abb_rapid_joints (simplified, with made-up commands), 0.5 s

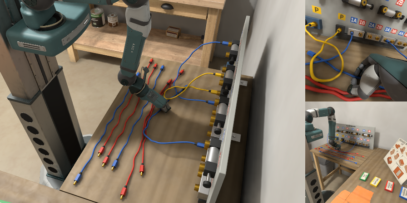R joints -5 78 117 -58 39, 492 73 -4, 18 40 -90, 91 -42 -1, 5, tips 18 28 107, 19 53 108, 6 44 74. Torso joints 862. Base. Camera 694 -741 874, -21 67 -71, 95 30 0
MoveAbsJ [-5.3,77.7,116.6,-57.9,39.2], v10, fine, tool0;
g_MoveTo 5.2;
Set_thumb [18.1,28.0,106.5];
Set_index [18.9,52.7,108.0];
Set_middle [6.4,43.8,74.2];
Set_torso [861.6];
Set_base [0.0,0.0,0.0];

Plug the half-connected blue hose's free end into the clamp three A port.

MoveAbsJ [-5.1,78.3,116.1,-58.3,38.9], v10, fine, tool0;
g_MoveTo 0.2;
Set_thumb [20.1,52.5,94.4];
Set_index [23.7,32.1,92.9];
Set_middle [6.4,43.8,71.2];
Set_base [0.1,0.0,0.0];
